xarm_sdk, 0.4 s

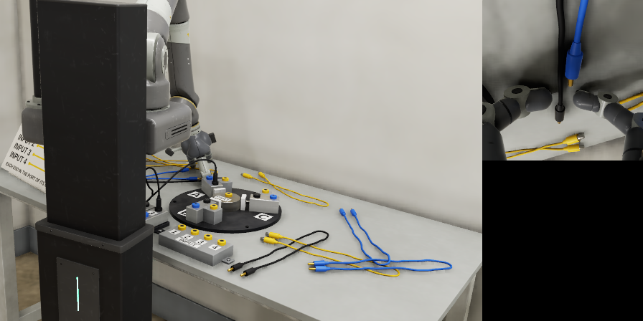R 587 77 7, 24 -22 -94, 81 59 7, 23, tips 0 -24 158, 30 125 157, 0 22 160, -30 125 157. Base. Camera -1023 -729 636, 88 38 -30, 41 -91 6
arm.set_servo_cartesian([587.3, 77.2, 6.9, 175.7, 18.7, 124.7])
arm.set_gripper_position(127)
arm.move_thumb(0.0, -24.1, 158.0)
arm.move_index(30.3, 124.6, 157.0)
arm.move_middle(0.0, 21.9, 160.0)
arm.move_ring(-30.3, 124.7, 157.0)
base.move(0.0, 0.0, 0.0)

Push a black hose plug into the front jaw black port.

arm.set_servo_cartesian([587.9, 77.1, 41.6, 175.7, 18.7, 124.7])
arm.set_gripper_position(123)
arm.move_thumb(0.0, -23.9, 158.1)
arm.move_index(30.3, 125.0, 157.2)
arm.move_middle(0.0, 21.8, 159.9)
arm.move_ring(-30.3, 124.8, 157.0)
base.move(0.1, 0.0, 0.0)
